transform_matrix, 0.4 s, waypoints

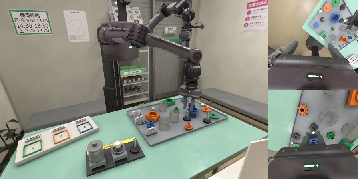R 601 -177 85, 0 0 -100, -99 13 0, 26. L 504 93 376, 0 0 -100, 0 -100 0, 110. Base. Camera 698 -882 452, -51 79 -35, 85 53 -5
right matrix: -0.126 -0.992 0.004 0.601 -0.992 0.126 -0.002 -0.177 0.001 -0.004 -1.000 0.085; gripper: 0.026
left matrix: 1.000 0.000 -0.001 0.504 0.000 -1.000 0.001 0.093 -0.001 -0.001 -1.000 0.376; gripper: 0.110
base: 0.000 0.000 0.000

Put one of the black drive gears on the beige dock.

right matrix: -0.126 -0.992 0.002 0.599 -0.992 0.126 -0.003 -0.176 0.003 -0.002 -1.000 0.053
left matrix: 1.000 0.000 0.000 0.504 0.000 -1.000 0.001 0.093 0.000 -0.001 -1.000 0.376
